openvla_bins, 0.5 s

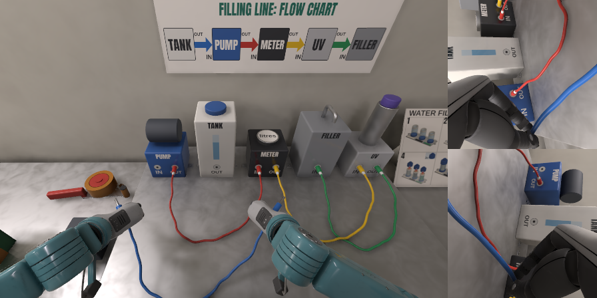R 129 175 547, 47 21 86, -73 -45 51, 0, tips 14 37 125, 16 56 126, 7 44 66. L -264 179 542, -47 21 85, -73 45 -52, 0, tips 14 -35 126, 16 -54 126, 6 -44 66. Base. Head 0 41. Camera 600, 0 -76 -66

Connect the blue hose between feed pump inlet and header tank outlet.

70 108 166 122 78 88 0 128 130 127 129 126 127 128 128 129 137 104 172 121 178 168 0 128 127 127 128 130 128 128 128 128 128 128 128 128 128
